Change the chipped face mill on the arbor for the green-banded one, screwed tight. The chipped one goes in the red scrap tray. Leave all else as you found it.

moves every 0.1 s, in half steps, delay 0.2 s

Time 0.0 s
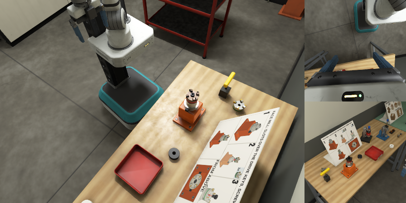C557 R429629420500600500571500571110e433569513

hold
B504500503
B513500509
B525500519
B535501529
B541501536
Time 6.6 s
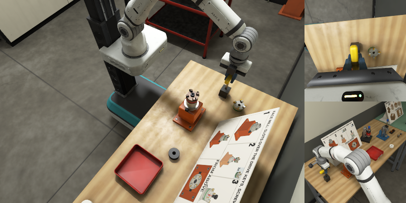C557 R570684395500600500579500439017e504588446

R445406465500542502500
R426422453500548500500
R416434447500548500500
R414434446500550500500
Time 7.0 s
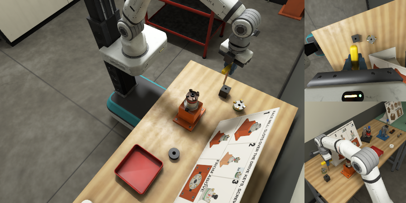C557 R562664390500600500561500421017e496582449

R416430447500550502500
R417428449500550502500
R419430449500548502500
R421444450500546500500
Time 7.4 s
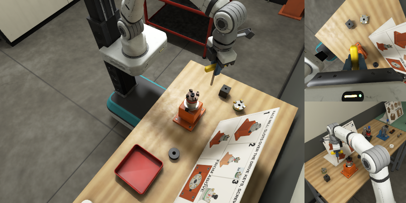C557 R543649378500600501528500404017e485578448

R429464457498542500500
R450500470498532502500
R474532483500520502500
R490532492500510502500
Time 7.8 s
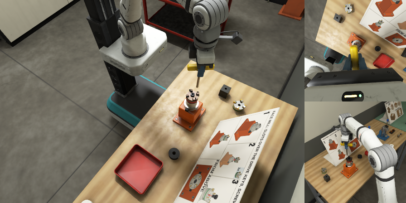C557 R528639369501600500497500400017e478577447

R498512498
R500502502
hold
hold
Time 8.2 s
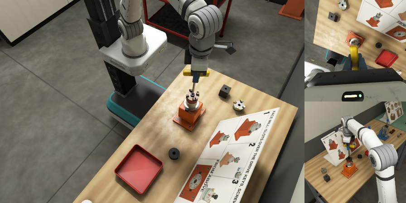C557 R524644367500600500488500401017e478577446

hold
hold
R500510502
R501522504
R501520504
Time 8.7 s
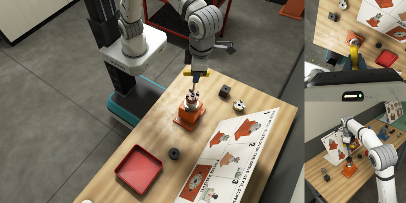C557 R525644367500600500488500401017e478577446

R500512502
R500508500
R500508500
R498506500
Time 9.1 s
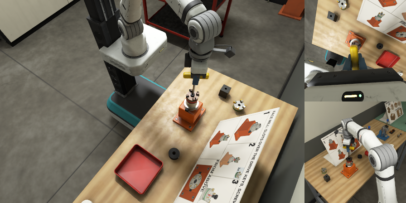C557 R525648367500600500488500401017e478577446

R500502500500500498500
hold
R500498500
R500498500500492500500
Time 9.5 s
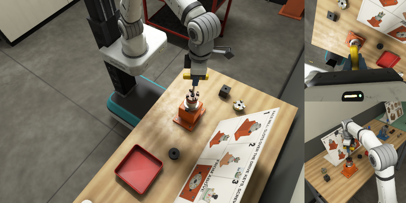C557 R525649367500600500488500401017e478577446

R500498500500452500500
R500498500500410498500
R500500500500390498500
R500500500500386500500
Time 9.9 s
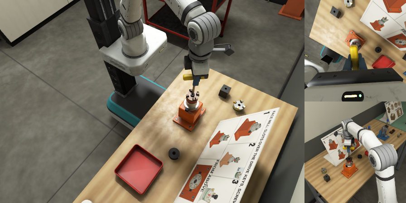C557 R525649367500600500513500401017e478577446

R500500500500386500500
R500500498500388500500
R500500498500388498500
R500500498500386498500
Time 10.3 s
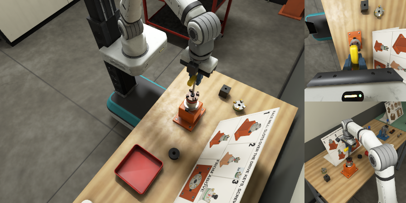C557 R525649367500600500583500445017e478577446

R500500500498386500500
R500500500498386500500
R500500498500386500500
R500500498500388500500
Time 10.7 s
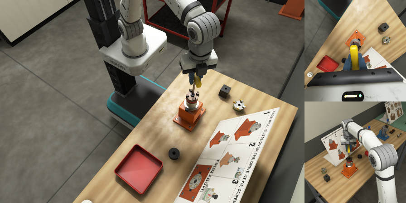C557 R525649367500600500596500527017e478577446

R500500498498388498500
R502500500498386498500
R502498500498386500500
R502498500498386500500
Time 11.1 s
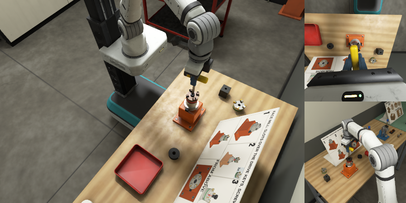C557 R524649367500600500542500591017e478577446

R502498500500386498500
R500498500500388498500
R500498500500388498500
R500498500500386498500
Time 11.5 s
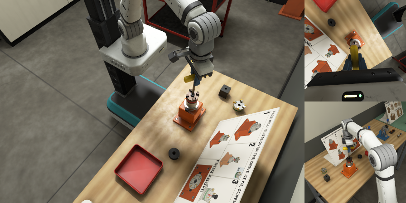C557 R525649367500600500458499591017e478577446

R502500500500386498500
R502500500500388498500
R500500500500388498500
R500498500500396498500
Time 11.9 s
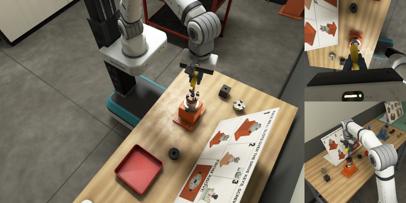C557 R525649367500600500404500528017e478577446

R500492500500442498500
R500484500500498500500
R500486500500556500500
R500494500500596500500
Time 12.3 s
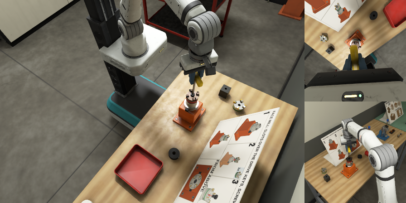C557 R525648367500600500404500472017e478577446

R500498500500612500500
R500500500500614500500
R500500500500614502500
R500500500500614502500
